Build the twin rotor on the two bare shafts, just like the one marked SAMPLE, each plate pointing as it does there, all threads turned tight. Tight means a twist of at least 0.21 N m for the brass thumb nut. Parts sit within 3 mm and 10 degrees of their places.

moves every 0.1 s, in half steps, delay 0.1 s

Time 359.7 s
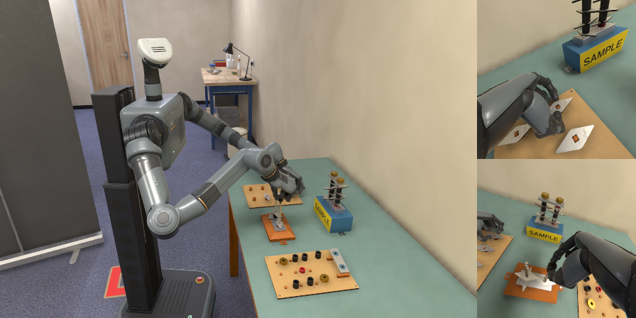C523 R538639499495594534600507496006t517530623i525561625m506545564r486543557e442627441 L561676564493594467400493501011t517473608i526436609m506456570r487460561e473621641

L500462500m500500497r500499498
L500460500500502500500m500500497r500499498e507480511
L500474500e505484509
L500490500e502494504
Lm500499499r500499499e499498502
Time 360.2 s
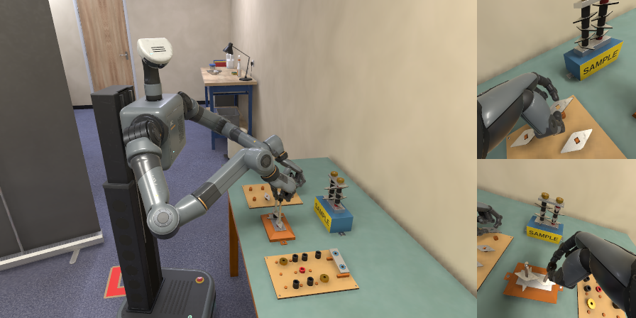C523 R537639499495594534600507496006t517530623i525561625m506545564r486543557e442627441 L561667564493594467400493501011t517473608i525436609m506456565r487459558e474617644

R500500500
R500504500
R500512500t502505499m500500501r500499501
R498524499i500495498
R498536499t501504499m500500502r500499502
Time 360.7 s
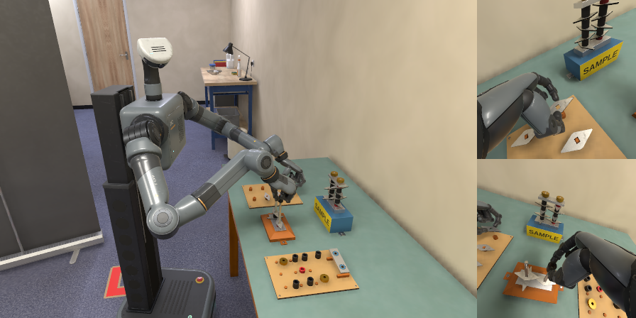C523 R538640499495594534600507496006t517530623i525561625m506545564r486543557e442627441 L561667564493594467400493501011t517473608i525436609m506455565r487458557e474617644

R498546499
R498558499i500496499m500500502
R499568502r500500501
R499568502498500499500
R497562500
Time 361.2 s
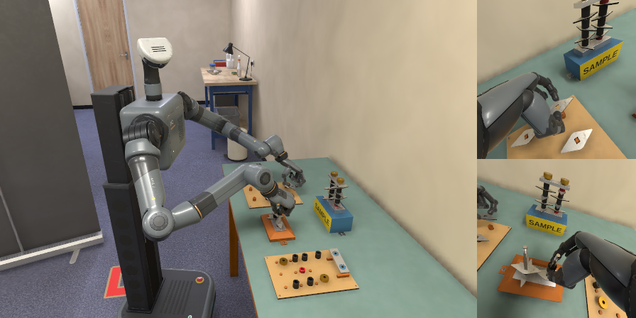C523 R538657499495594534600507496007t517530623i525561625m506545567r487542559e436632443 L561667564493594467400493501011t517473608i525436609m506455565r487458557e474617644

R498544499t501505499i499494498
R498526499
R498512499m500500499r500500499
Rt501505499
Rt501506499
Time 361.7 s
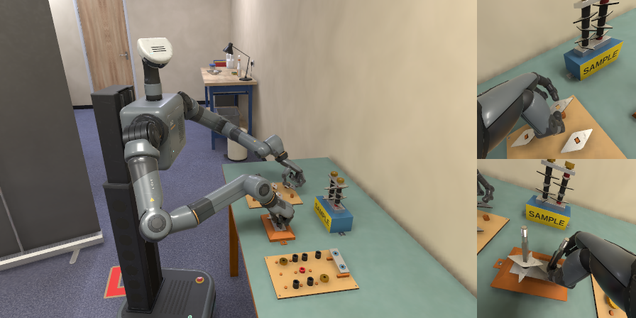C523 R538664499495594534600507496006t517531623i525561625m506545566r487542558e434633444 L561667564493594467400493501011t517473608i525436609m506455565r487458557e474617644

Rt501507499i499493498m500500499r500500499
Rt501505499i500494499 L500498497
R499500502t500502499i500498499 L496488486500510500500
R500498500t500499500i500501500m500500501r500500501 L492474472500520500500
Rt500498500 L489464463500528500500
R500494500t500497500i500502500 L487460456500534500500
R500470500t500497500i500502500 L487458453500536500500i500506497
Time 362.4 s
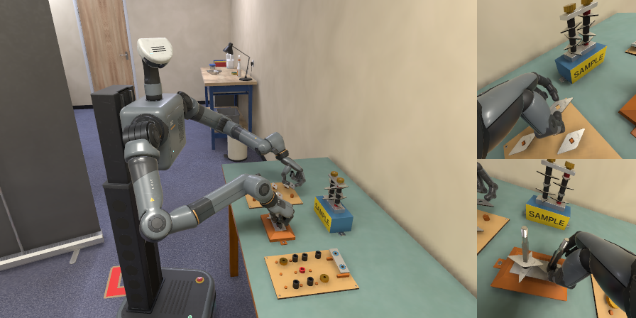C523 R538664499495594534600507496008t517529623i525563625m506545566r487542559e434633444 L559662557487594469402493518011t517473608i525436609m506455565r487458557e478613643

R502440501i500502500 L485456452500536500500t501495498i499507497m500500499r500499499
R502416501i500503500m500500502r500499501 L485458452500536500500t501494498i499508496
R501404498t500499500m500499505r500499504 L485460452500536500500t501493497
R503406490502498501500m500500505r500499505 L485462449500536500500
R509420479502494501500t500499500i500501500m500500505r500499505 L485464446500536500500t501494498i499506497
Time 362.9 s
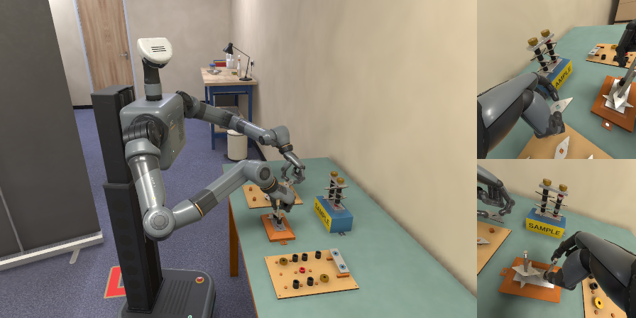C523 R538644499495594534600507496012t517527623i525566625m506544569r487541561e440628441 L555650544478594475414493550011t517473608i525436609m506455564r486457557e486606637

R514462465500482500500m500500504r500499504 L483468445500534500500t501496498i499505497
R515506453500470500500 L483470442500534500500
R516528449502464501500 L483474442500536500500
R519532448502464501500m500500501 L483478439500536500500
R520532451501466498500 L483482439500536500500r500500501
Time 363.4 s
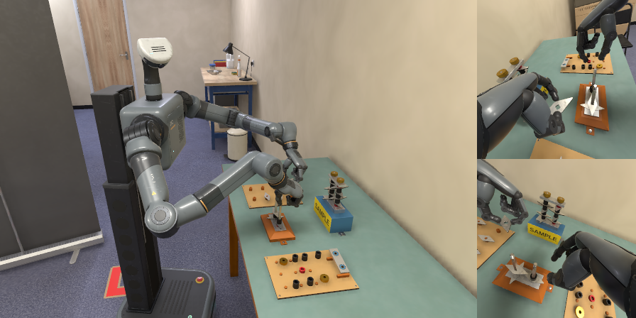C523 R541641488487594532598507519013t517526623i525567625m506544574r487540566e443622437 L550642529471594484435493576012t517473608i525436609m506455564r486457556e495603625

R517532452501466498500 L482484441500536500500
R515532453500464500500 L480486439501534498500
R515530453500464500500 L480490437501534498500t501494498i499506497
R515532453500466500500 L481496438500534500500i499507497r500500499e517480429
R517532452500466500500 L481498438500536500500
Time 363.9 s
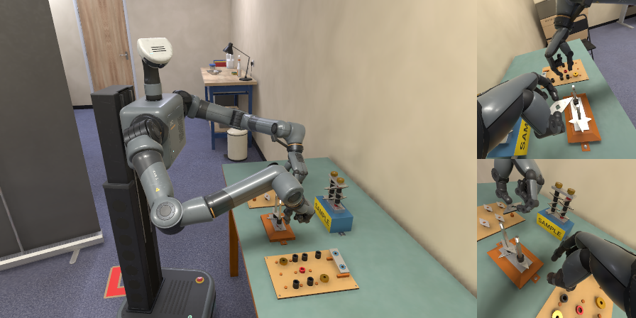C523 R546650474477594526586507551013t517526623i525567625m506544575r487540566e450618438 L545639512467594496465492593012t517473608i525436609m506455564r486457557e500598606

R517532452500464500500 L480500437500536500500
R515534453500464500500 L480504439500534500500t502492497i500508496
R513538459500466500500 L484504448500528500500t502491497i499509496
R512540463500466500500 L488502461500520500500t502490496i499510495
R509538476498472499500 L492502481501512498500
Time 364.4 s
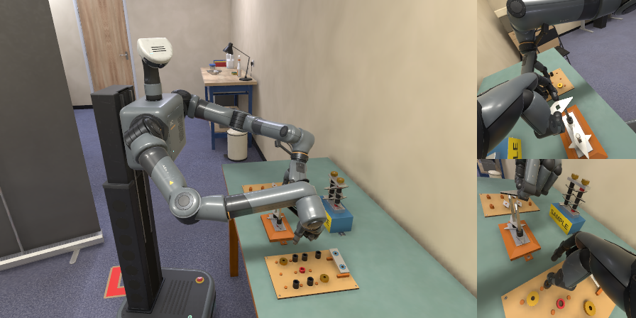C523 R551661462470594517565507576013t517526623i525567625m506544575r487540566e465612445 L540640496467594506495492599012t517474609i525437609m506455564r486457556e501594585

R505530488498478499500 L498500496t501491496i499508496
R501518496498488499500 Lt501495497i499505497m500500499
Lt501496498i500505498
R498500499 Lm500500501
R498500499500500500500 Lm500500501
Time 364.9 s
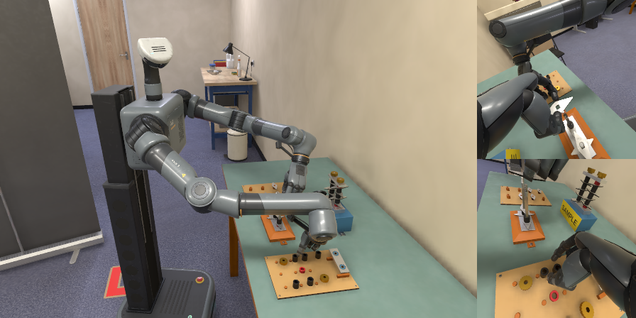C523 R552666459468594512554507584013t517526623i525567625m506544575r487540566e471609449 L540640495468594508498491600012t517474608i525436609m506455563r486457556e500593583

Lr500500501
hold
hold
hold
R490516502t500497500i500503500 L494508511497504497500
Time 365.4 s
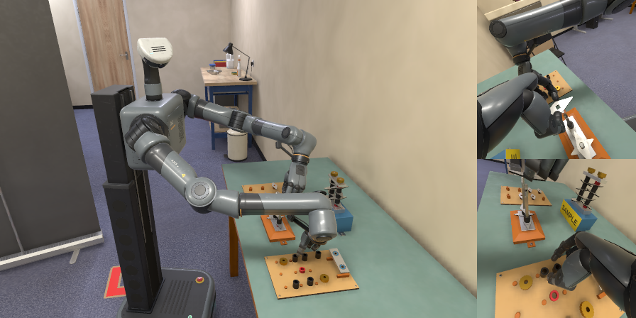C523 R552666459468594512554507584013t517526623i525567625m506544575r487540566e471609449 L540640495468594508498491600012t517474608i525436609m506455564r486457557e500594583

R483534504 L490516518495506496500
R485538506 L492520516498504496500
R489530504 L494516511
R493518502 L497514503500502500500
L500512500
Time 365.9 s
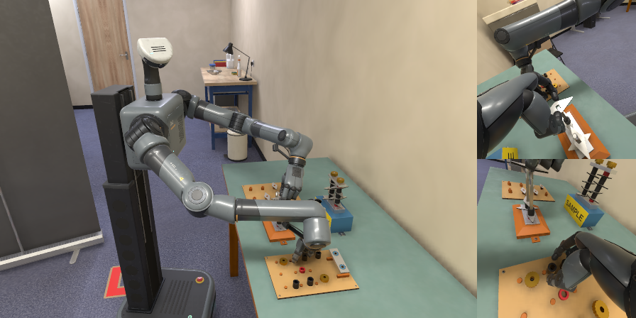C523 R549674460468594513554507584018t517523623i526570625m506544575r487540566e468613449 L538645498471595507501493600012t517474608i525436609m506455564r486457557e500597588

L498508499
hold
hold
hold
R500502500499500502500t500503500i500497500 L500512500
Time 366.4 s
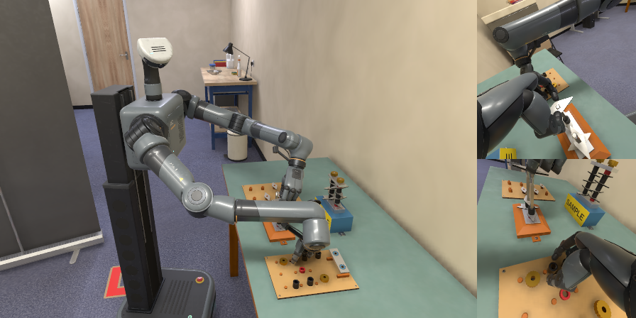C523 R549674460468594513554507584018t517523623i526570625m506544575r487540566e468614449 L538646498470595507501493600012t517474608i525436609m506455564r486457557e500598588

R499504502t500505500i500495500 L500524500
L500528500
Rt500504500i500495500 L500530500
Rt500503500i500495500 L500536500
Rt500503500i500495500 L500544500
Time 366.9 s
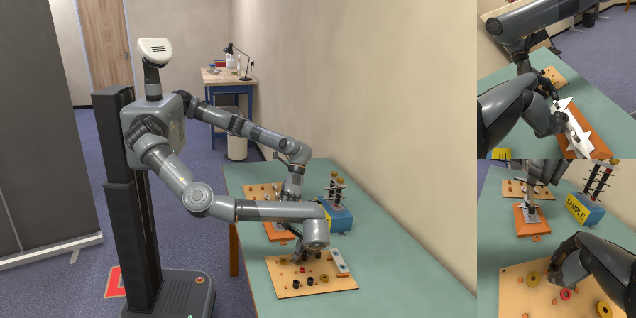C523 R548675460468594512553508584009t517529623i525563625m506544575r487540566e468614449 L538654498470595507501493600012t517474608i525436609m506455564r486457557e499601586

Rt500503500i500495500 L500552500
R500498500t500501500i500497499 L500554500
R500484500t501507498i500492497m500500498r500501499 L500540500
R500468500t501513496i499487495m500500497r500500497 L500524500
R500454500t502515495i499486494 L499510502
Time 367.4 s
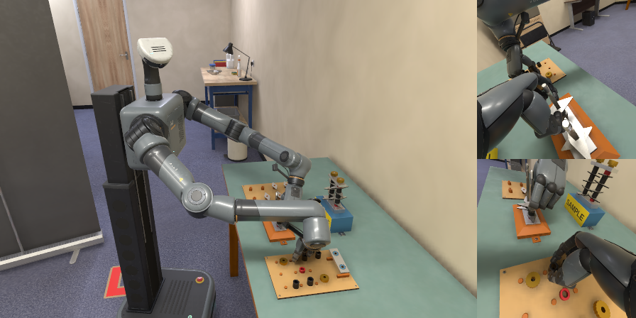C523 R549671460468594512554508584006t516530623i525560624m506544573r487540565e467613448 L538665498470595507501493600012t517474608i525436609m506455564r486457557e496605583

R500448500t502515496i499486495m500500497r500500497
R500466500m500500497r500500497 L500500500
R499488502t504512497i499488496m500500497r500500497
Rt504506499i500493498m500500497r500500497
Rt504505499i500494498m500500497r500500497
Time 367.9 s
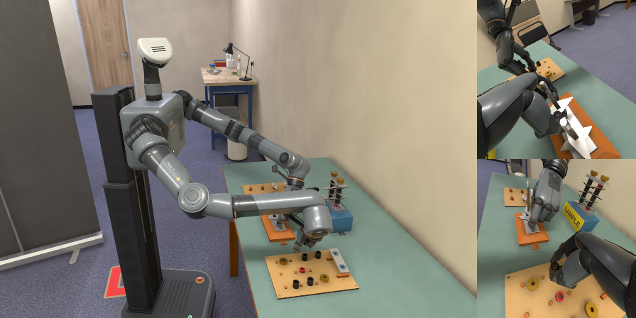C523 R548664460468594512554508584005t516531623i525560625m506544569r487540560e466612445 L538666498470595507501493600012t517474608i525436609m506455564r486457557e496605583

R500500500t503505499m500500497r500501498
Rm500500497 Lt500497499i500503499
Rt501505499i499495498r500502499 L500498500t500499500i500501500
Lt500501500i500499500
Rt501505499m500500501r500501500 L500498500t500502500i500498500
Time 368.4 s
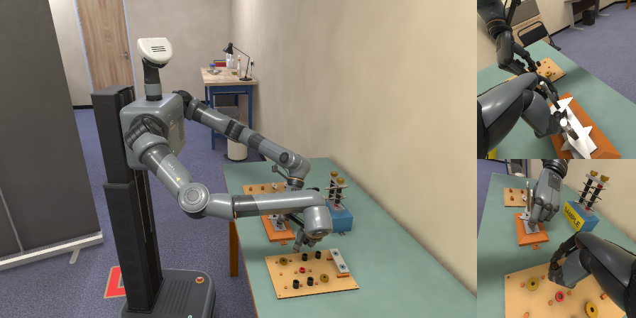C523 R548664460468594512554508584006t517530623i525560625m506544565r487542558e466612445 L538666498470595507501493600012t517474608i525436609m506455564r486457557e496605583

Ri500495499r500500501 L500486500t500503500i500497500e506490508
L499458502t500502500i500496500m500501504r500502504
R499490507500498500500t501504499m500500501r500499501 L499432502m500500506r500501505
R497470523500488500500 L500410500t500500499m500500506r500501505
R495448540500478500500m500500501r500500501 L498404512500502500500t500499499m500500506r500501505
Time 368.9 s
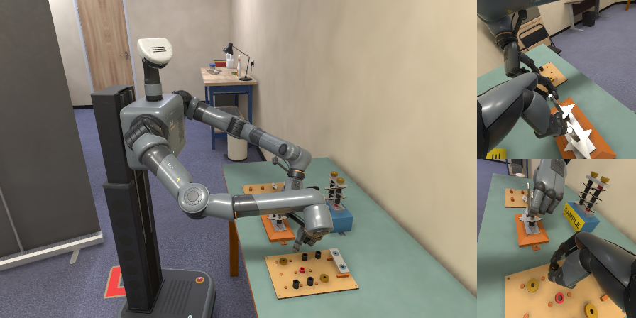C523 R548661462467594511550508586006t517530623i525560625m506544566r487541559e466612445 L538652498471595507501493600016t517476608i526432609m506455569r487458562e499600587

R494430555500472500500i500496499e514480499 L496416536500510500500m500501505r500501504
R493424565500468500500t501505499 L494442560500520503500r500501503
R491424570500468500500t501506498i499494498 L494478583500528503500m500500502e506492549
R492430576500468503500t501507498m500500499r500500499 L492508595500534503500e501502552
R491438580500468503500t501508498i499492497m500500498r500501498 L489526598500538503500r500500501e497510547
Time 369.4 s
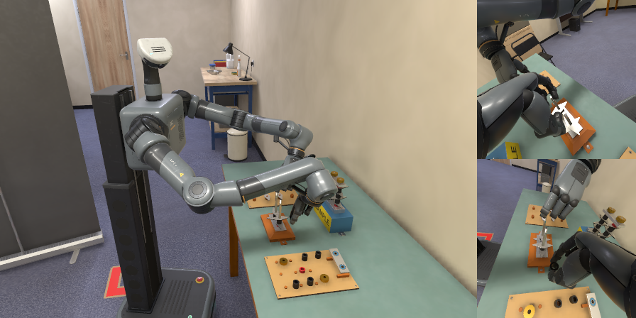C523 R545642479466594500524508597006t517530623i525560625m506544567r487542559e471607447 L537640516472595513521493598015t517475607i526432609m506456575r487460566e501597600

R490450588502466501500t502508498i499492497e532470518 L489534595502538504500
R488462594500466500500t502506499i499493498m500501498r500501498e531462515 L490542590502538504500
R488476596500468500500t502508499e532472527 L490550588500538503500
R487490601502468501500t502504499i500496499e532484540 L491558583502538501500
R486500595502470501500m500500501r500499501e532482540 L492564582503538503500
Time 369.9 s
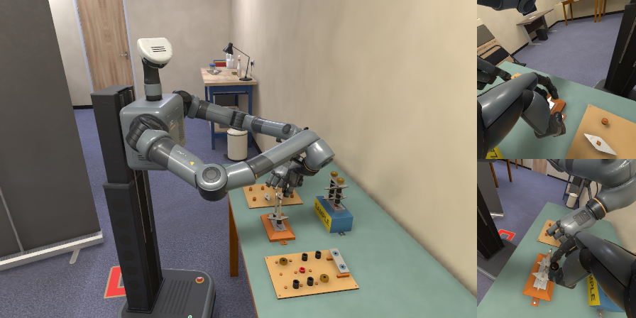C523 R541633505467594489492509599006t516530623i525560625m506545564r486543557e480600455 L534652540477595523554493584015t517475607i526432609m506456575r487460567e499601610

R489508576500476500500m500499502r500499502 L492568576503536503500
R494510552500484500500t501505499 L493570562502534501500
R495506525t501504499 L495564540502530501500
Rm500500501r500500501 L496548520502520501500
R500500497 L496524507502510501500
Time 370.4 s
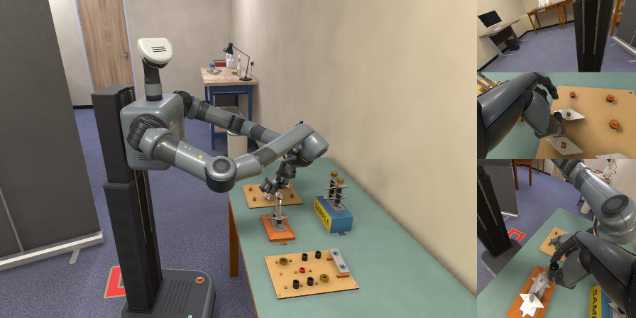C523 R539635517468594484479509597006t517530623i525560625m506544566r487542559e484599461 L532669555483594529575493565015t517475607i526432609m506456575r487460567e497606611

Rm500500501 L499506502
hold
hold
hold
R488506495501498498500 L498516506t500502500i500499499
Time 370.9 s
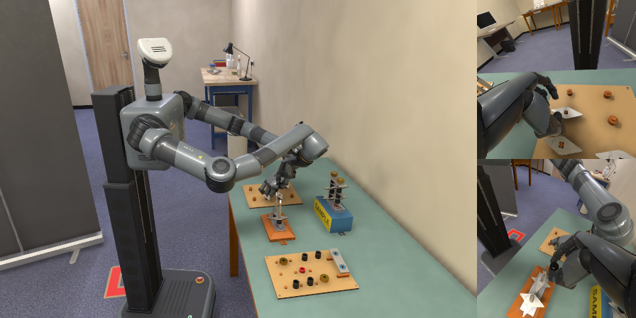C523 R539635516469594485479509597006t517530623i525560625m506544567r487542559e484599461 L532669555483594530576493564015t517475607i526432609m506456575r487460567e497606610

R478512492503498500500 L495532512498502499500t500503500i500498499
R479516493 L494536513i500498500
R490514497 L497530510
R496514499 L498518506
R500514500
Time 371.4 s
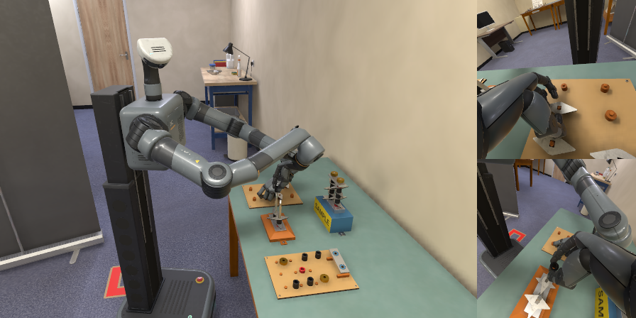C523 R536638515469594486478508597006t517530623i525560625m506544567r487542559e481602458 L531677558484594530577493564019t517478607i526430609m506456575r487460567e495610611

R500508500
hold
R498500499
hold
R500502500t501506499i500495498 Lt500498500i500503500
R500512500t501507499i500494498m500500499 L499502502t500495500i499505500
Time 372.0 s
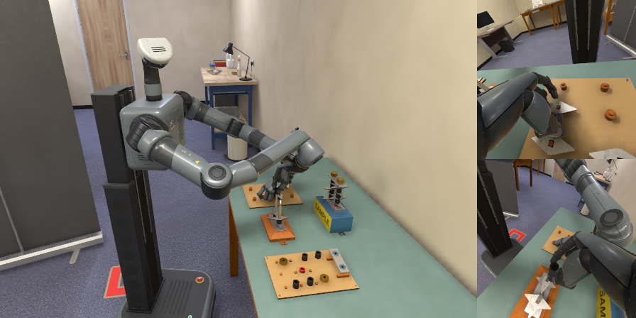C523 R536640515469594486478508597006t517530623i525560625m506544567r487542559e481602458 L531677558484594530577493564019t517478607i526430609m506456575r487460567e495610611

R500522500r500500499 L499504502503500500500
R500530500m500500498 Li499505500
R500538500r500500498 Lt500498500i499505500
R498550499 Lt500501500i500503500
R497558500 Lt500499499i500503498m500500499r500500499
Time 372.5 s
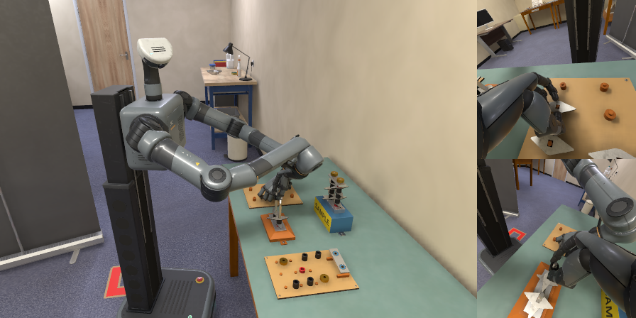C523 R536649515469594486478507597006t517530623i525560625m506544565r487542558e480606459 L531677558484594531577492563012t517474608i525436610m506456575r487460567e495610611

R499560502 Lt501497499i500503498m500500497r500500497
R500552500 Lt501494499i500505498
R500536500 Lt501494498m500500497r500500497
R500522500 Li499507497m500500497r500500497
R498510499 L499494502t500493498m500500497r500500497
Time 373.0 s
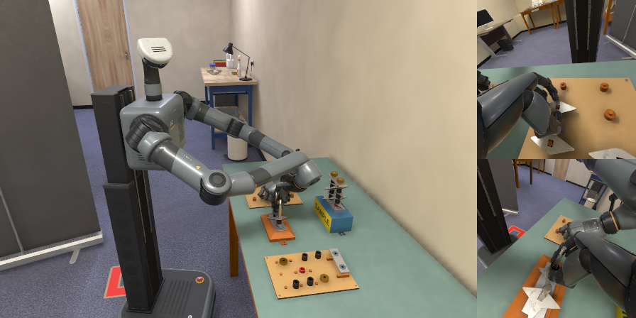C523 R536661515469594486478507597005t517531623i525560625m506544565r487542557e479610461 L531677558484594531577492563011t517474608i525436609m506456571r487460563e495610611

L499484502m500500497r500500497
R500500500 L500474500t500496498i499505498m500500497r500500497
L500468500m500500497
L500462500t501496498m500500497r500499498e505482512
L500460500e507480514
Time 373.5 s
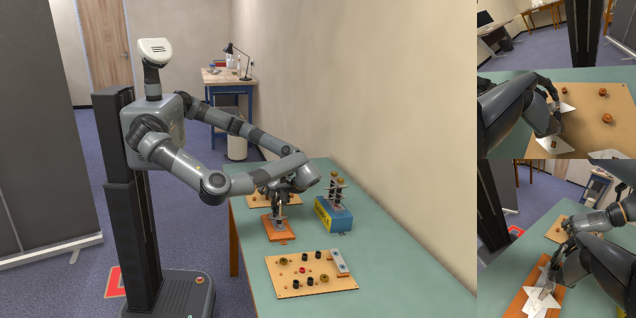C523 R536661515469594486478507597005t517531623i525560625m506544565r487542557e479610461 L531670558484594531577492563011t517473608i525436610m506456566r487459559e496607613

Re501494496 L500474500
L500492500r500499499
hold
hold
hold
R500498500t501504499i500496499
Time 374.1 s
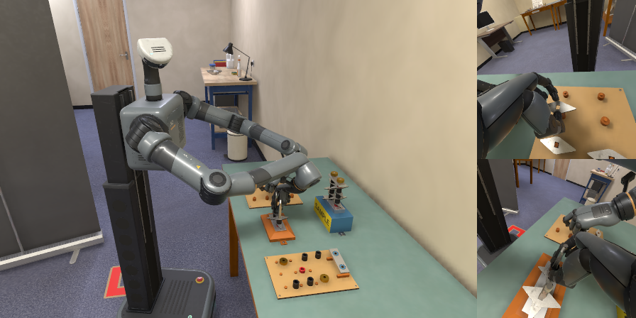C523 R536661515469594486478507597005t517531623i525560625m506544565r487542557e479609461 L531667558484594531577492564011t517473608i525436610m506456565r487458557e497605614

Rt500501500i500499500
R500498500t500499500i500501500
R500494500t500498500i500501500 L500498500
R500468500t500498500i500502500 L502490491500490500500
R499440502t500497500i500503500 L504480483498480499500
R499416502t500497500i500504500 L505472478498472499500
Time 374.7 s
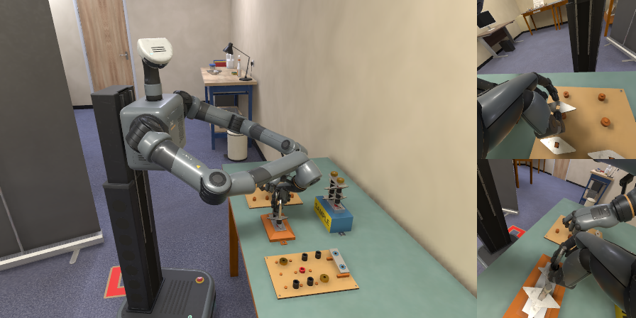C523 R536657515469594486478507597009t516528624i525562625m506544565r487542557e479607460 L532666557482594530573492567011t517473608i525436610m506456565r487458557e497605615

R503402497i500504500m500500503r500499503 L506466474500466500500
R508408481500506500500m500500506r500499505 L507466469500464500500
R516426459501514498500m500500506r500499505 L507466469498464499500
R525460435501524498500m500500506r500499506 L507468469498462499500
R531492419500532497500m500500504 L507470467500464500500
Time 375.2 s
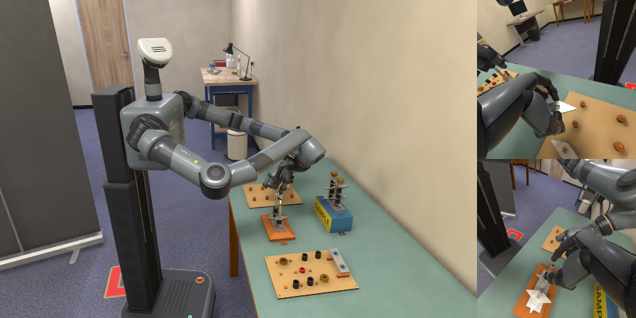C523 R538634509469594488486507599013t516526623i525567625m506544571r487541562e479600453 L533657549475594522548492587011t517473608i525436610m506456565r487458557e496604618

R532514415500534497500m500500503r500500503 L507470467500464500500m500499499
R532524415498536496500e480496468 L507472467498464499500
R532530417498536496500r500500501e477496471 L507474467498464499500
R529536421499536494500 L508474465498464499500
R528542422499534494500 L508476465500464500500
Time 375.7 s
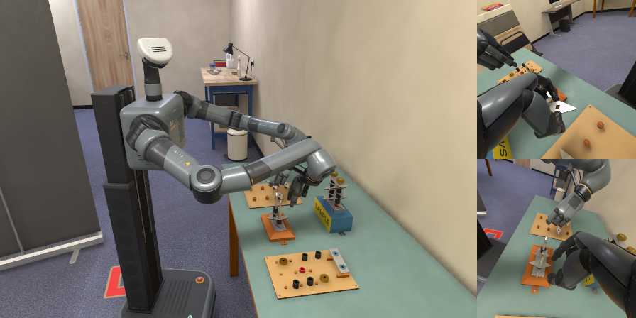C523 R548640487470595499519507598013t516526623i525567625m506544575r487540566e473600445 L535649539469594512515492599012t517473608i525436610m506455564r487458557e496603621

R527548424498534496500 L507478464500464500500
R526552428498536496500 L506480461498464499500e502492507
R526558431499536494500 L506482461498464499500
R524562437499536494500 L508482462498464499500
R519564443498534496500 L509484461498464499500t501495497i500507497r500499499
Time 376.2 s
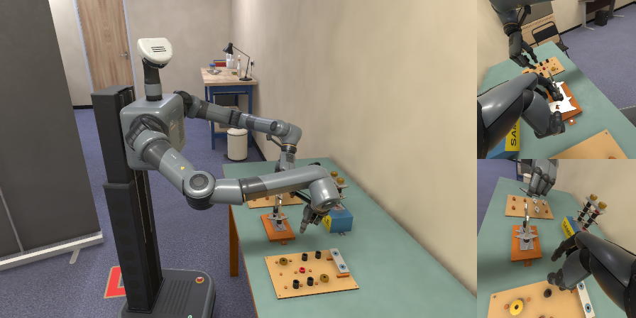C523 R556654467474596509551506586013t516526623i525567625m506544575r487540567e470603443 L538643528468595501481493598012t517473608i525436610m506455564r487458557e496602622

R513560459498530496500 L509488458498464499500t501496498i500506498m500500499
R509552476498522496500 L507490457500464500500t501495497i500507497
R504530493498512496500 L508494460500464500500t500496498i499506497
L506496461498466499500t500495498
L505496465498470499500t500494497i499508496
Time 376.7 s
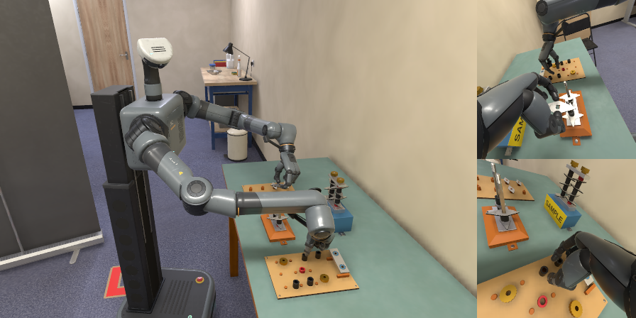C523 R559667459479597513568505573013t516526623i525567625m506544575r487540567e467607443 L540641516470595490449493586011t517473608i525436610m506455563r486457557e497603619

R500498500 L503498474500478497500t501493497
L501498486500488497500t501496498i500506497
L499500494500496500500t501497498
L500500500m500500501
hold
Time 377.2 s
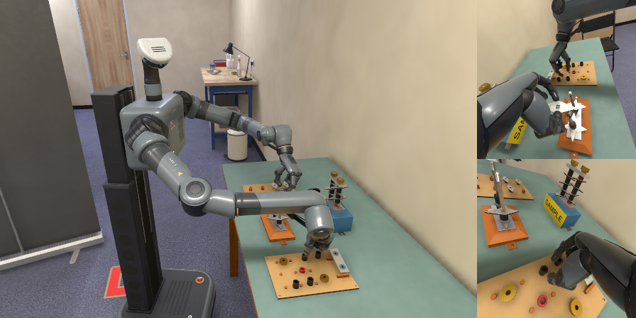C523 R559666459480597513568505573013t516526623i525567625m506544575r487540567e467607443 L541640511472595486437494578011t517473608i525436610m506455563r486457557e497603617

hold
hold
R492516506t500497500i500503500 L486506504497502497500
R487534513 L472514508
R485538511 L474516510498502496500
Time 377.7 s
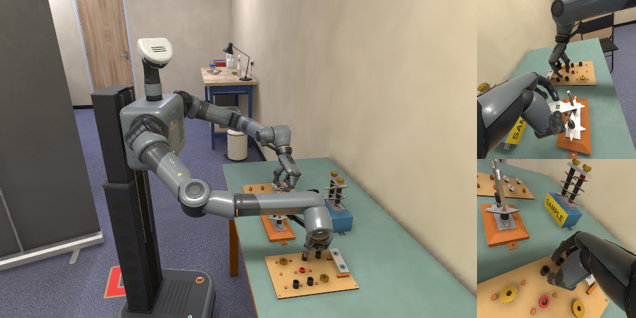C523 R558670461479597513568505573016t516524624i526569625m506544575r487540567e466609443 L538642512473595485438495578011t517473608i525436610m506455564r486457557e496605619

R492530506 L483514504
R496518502 L493516502
L499516502
R500500500 L500510500
R498500499499500502500
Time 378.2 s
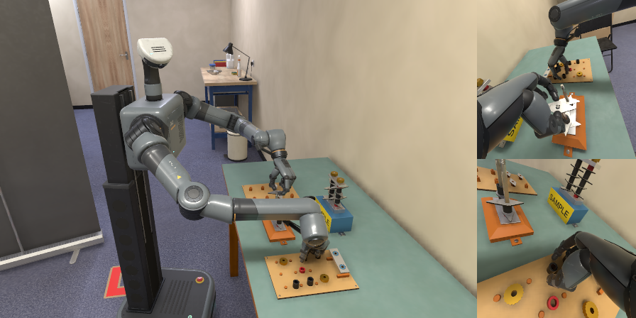C523 R557674461480597513568505573018t516523624i526570625m506544575r487540567e465611444 L536646513474595484439496579011t518473608i525436610m506455564r486457557e494607621

hold
hold
R499500502t501504500i500497500 L500510500
R499502502t501506500i500494500 L500522500
L500526500
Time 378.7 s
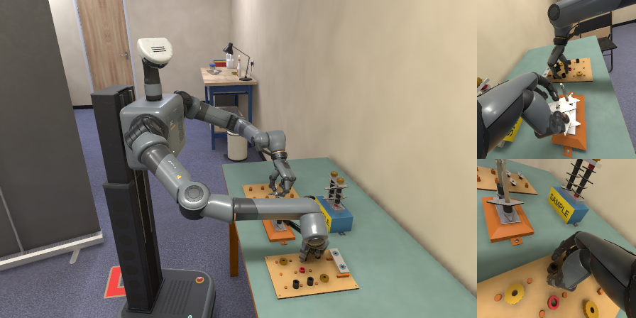C523 R556674461479597512568506573014t517526624i525567625m506544575r487540567e465611444 L536648513474595484439496579011t518473608i525436610m506455564r486457557e494608621

Rt500504500i499494500 L500526500
Rt500504500i500494500 L500530500
Ri500494500 L500534500
Rt500500499i500498499 L500540500
R500498500t501506498i500493497m500500499r500500499 L499542502
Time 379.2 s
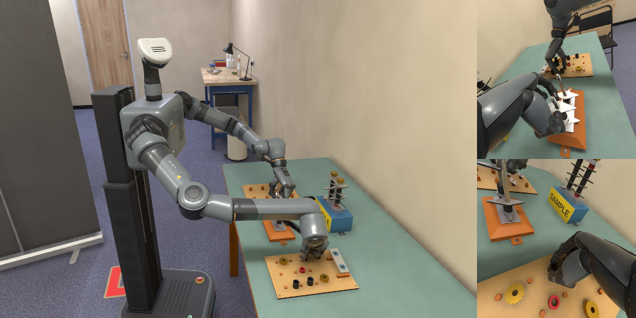C523 R556674462479597512568505573007t517529624i525561626m506544575r487540567e465611444 L536657513474595484439496579011t518473608i525436610m506455564r486457557e492612620

R500486500t501512496i499488495m500500497r500500497 L499534502
R500468500t502516496i499485495e494486485 L500522500
R500452500i499486495m500500497r500500497e492480481
R500448503m500500497r500500497
R502466501m500500497r500500497 L500500500
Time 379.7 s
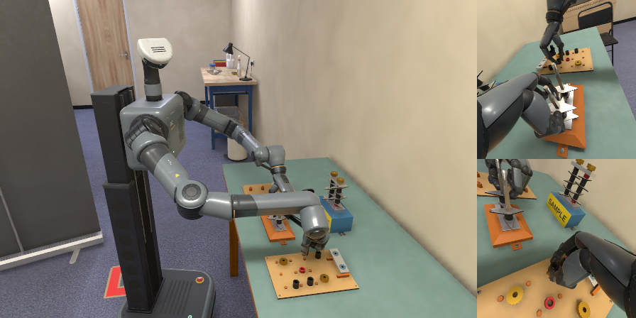C523 R556666462479597512568506573004t515531623i525560625m506544571r487540563e464608440 L536662513474595484439496579011t518473608i525436610m506455564r486457557e491614619

R500488500m500500497r500500497
L500500500
Rt504514496m500500497r500501497
Lt500498499i500504498
Rt504512497i499488495m500500497r500501498 L500498500t500499499i500501499
R500496503501502498500t504511497i499489496m500500497r500501498 Lt500501500i500499500
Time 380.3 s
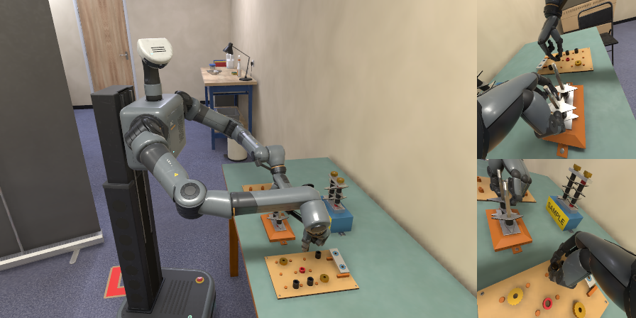C523 R556664462479597512568506573004t515531623i525560625m506544566r487541558e464607440 L536662513474595484439496579012t518473608i525436610m506455564r486457557e491614619

R496480517t504510497m500501498r500501499 L500496500t500502500
R489460532500502500500i499490496r500501499 L500492500t500503500i500498500
R486442548t503510497 L499466502i500496500m500501504r500501503e508482506
R483432558500504500500t503509498i499490497 L499436502t500501500m500500506r500501505e512470510
R479430566500504500500 L501412508i500498499m500500506r500501505e515462513
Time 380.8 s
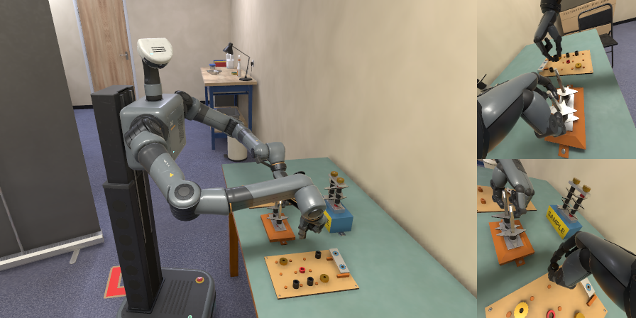C523 R553652471480597513570505572006t516531623i525560624m506545564r486542556e459605435 L536655513475595484439497579016t518476608i526432610m506456567r487458559e493610620

R478434570500504500500 L502408517500498500500m500500506r500501505
R477442575500504500500 L508446540504486498500m500501505r500501505
R475452581502504501500 L513496566507474498500r500501504
R474462585 L516524575508466496500r500501503
R474470590500502500500 L514532574509464495500m500500501
